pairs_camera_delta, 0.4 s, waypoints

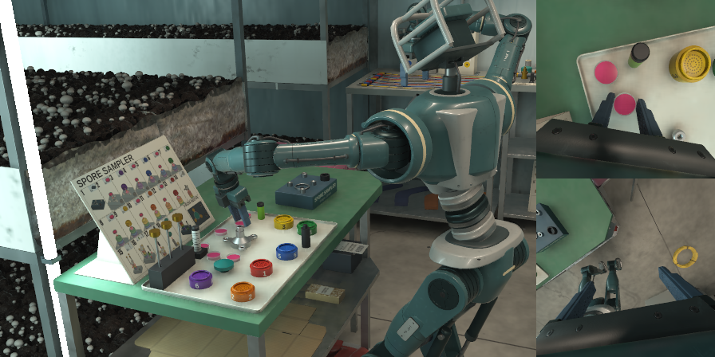R 478 -324 2152, 6 94 34, 72 -27 64, 110. L -78 122 1960, 29 82 50, 62 24 -74, 38. Base. Camera 1653, -6 -94 -34

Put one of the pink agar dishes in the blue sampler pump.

L: position x=+7 y=-31 z=-2 rotation rx=+0.0 ry=+0.2 rz=+0.1 grip=-3 | base forward=+0 left=+0 turn_left=+0.0
